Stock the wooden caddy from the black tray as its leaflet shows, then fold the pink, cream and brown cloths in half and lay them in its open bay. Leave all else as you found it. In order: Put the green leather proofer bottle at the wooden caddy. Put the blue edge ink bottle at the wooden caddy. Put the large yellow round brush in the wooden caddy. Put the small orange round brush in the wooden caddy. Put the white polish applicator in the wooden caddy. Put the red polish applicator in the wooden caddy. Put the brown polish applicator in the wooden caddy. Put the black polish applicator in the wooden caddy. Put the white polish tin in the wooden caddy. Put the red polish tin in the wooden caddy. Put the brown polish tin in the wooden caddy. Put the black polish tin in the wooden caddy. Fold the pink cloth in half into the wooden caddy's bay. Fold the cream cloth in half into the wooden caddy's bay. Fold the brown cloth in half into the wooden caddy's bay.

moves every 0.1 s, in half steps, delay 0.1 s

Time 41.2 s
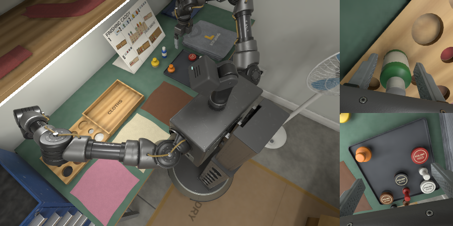C563 R512696465500600500565500576110e575620457 L342730323500600500599500490060e398649292

L518450549500506500500
L530448557500510500500
L546460560500518500500
L564478557500524500500
L582490553500530500500
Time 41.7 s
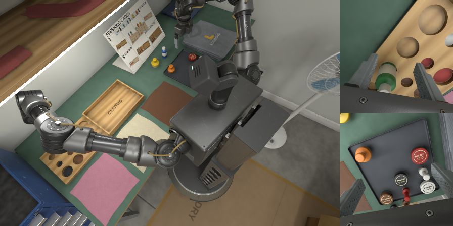C563 R512696465500600500565500576110e575620457 L349719337499600500598501478060e400641297

L590492556500530500500
L594494558500530500500
L596494560500530500500
L598494560500530498500
L596492560500530498500
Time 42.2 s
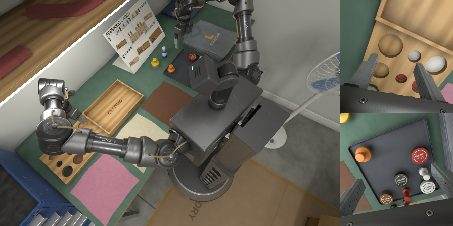C563 R512696465500600500565500576110e575620457 L372717352499600500588501453060e402637296

L594494558500530498500
L596494560500530498500
L596494560500530498500e521476565
L594494560500530500500e529466569
L590492556500528500500e529472569
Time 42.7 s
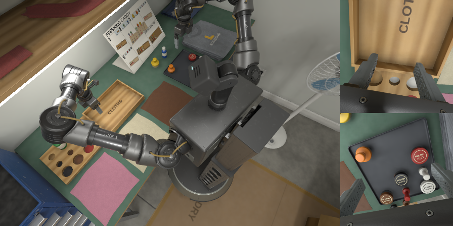C563 R512696465500600500565500576110e575620457 L394715368499600500573501432060e406631306

L584494551500526498500e523488565
L570494545500522498500
L559498536500518498500
L545498526500514500500
L533498517500510500500
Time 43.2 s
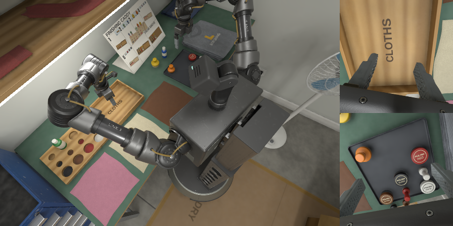C563 R512696465500600500565500576110e575620457 L411714378499600500560500420060e411627316

L520498509502506500500
hold
hold
hold
L502502498
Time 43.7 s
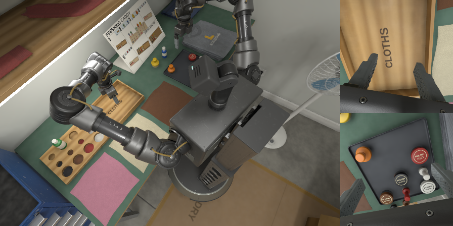C563 R512696465500600500565500576110e575620457 L413714380499600500558501418060e412627317

hold
L502502500
L506502508
L509502520500502500500
L515504535
L518506549500504500497
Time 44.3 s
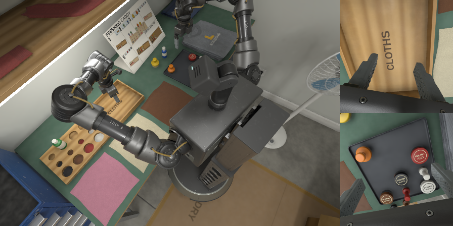C563 R512696465500600500565500576110e575620457 L414714384499600500557501418060e413627321

L522506563500504500500
L525506573500506500500
L527506579500506500500
L527508579500504500500
L525506569500504500500
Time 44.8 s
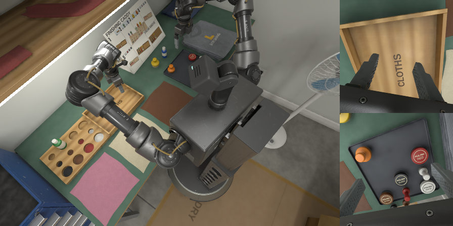C563 R512696465500600500565500576110e575620457 L419715402500600499554500416057e422630339

L522506557500504500500
L516504543
L511504528502502500500
L507502514
hold
